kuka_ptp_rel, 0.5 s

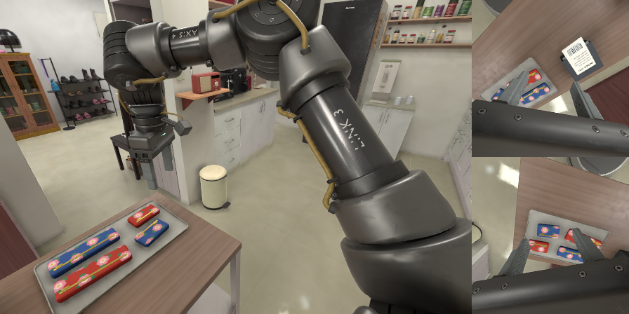R joints 136 10 -132 81 -67 50 111, 574 -177 1117, 0 0 -100, -68 73 0, 72. L joints 143 13 -132 90 -65 51 124, 535 187 1141, 0 0 -100, 56 83 0, 71. Torso joints 670. Base. Head -38 28. Camera 122 -56 1394, 70 -54 -47, -62 -79 0

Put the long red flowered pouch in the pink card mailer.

R: PTP_REL {A1 -11.85, A2 -3.34, A3 1.58, A4 -8.78, A5 0.22, A6 -6.12, A7 -37.80}
L: PTP_REL {A1 -11.59, A2 -10.02, A3 1.60, A4 -7.92, A5 5.37, A6 -5.74, A7 -16.58}
